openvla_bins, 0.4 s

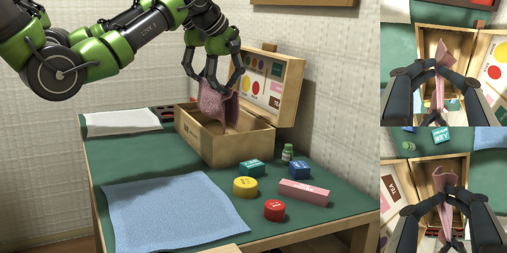R 91 -98 888, 11 92 38, -93 22 -28, 0, tips 0 -5 140, 12 9 144, -12 10 145. L 39 -153 1035, 11 92 37, 93 -22 28, 0, tips 0 -4 140, 12 -21 145, -12 -21 145. Base. Camera 397, 0 -94 -34

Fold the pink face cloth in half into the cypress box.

104 121 116 124 125 136 0 128 128 128 128 128 128 128 128 128 103 122 116 125 125 137 0 128 128 128 128 128 128 128 128 128 128 128 128
